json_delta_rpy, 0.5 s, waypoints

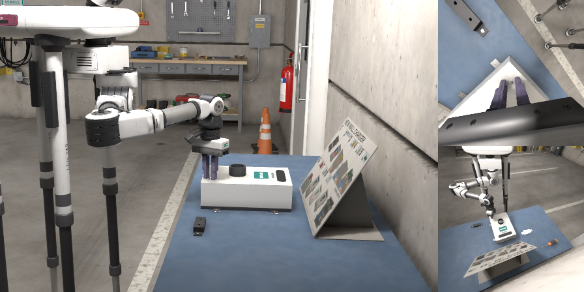R 572 -39 103, 0 1 -100, -96 29 0, 18. Base. Camera 1006 -1517 584, -26 94 -24, 96 27 1

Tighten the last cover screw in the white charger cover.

{"arm": {"position": {"x": 0.0, "y": -0.4, "z": -0.5}, "rotation": {"roll": 0.0, "pitch": -0.1, "yaw": 65.6}}, "base": {"forward": 0.3, "left": 0.0, "turn_left": 0.0}}
